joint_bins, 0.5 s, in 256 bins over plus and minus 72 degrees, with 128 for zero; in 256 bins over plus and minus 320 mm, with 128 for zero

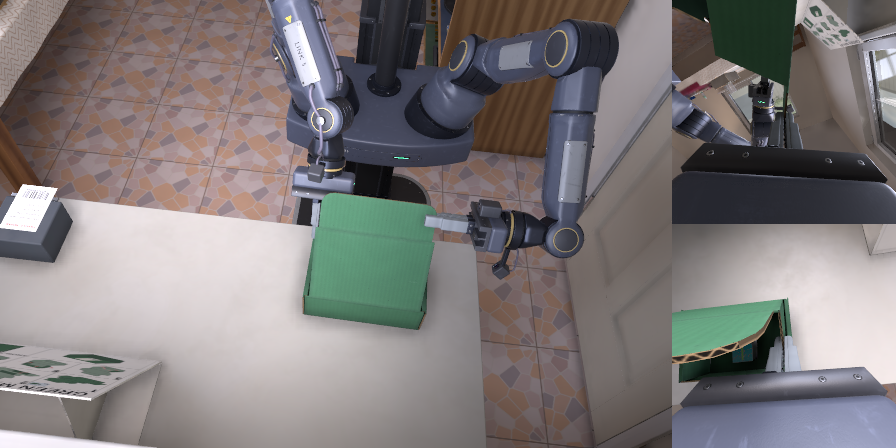R joints -29 26 -9 115 -64 27 74, 502 -106 913, 54 -1 -84, -3 -100 -1, 2. L joints 2 43 -16 88 73 94 15, 511 94 1009, -2 -100 -1, 86 -2 50, 2. Torso joints 449. Base. Camera 1084 -56 1790, -57 -2 -82, -11 99 5

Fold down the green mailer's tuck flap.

128 128 128 128 128 128 128 69 128 128 128 128 128 128 128 0 128 128 128 128
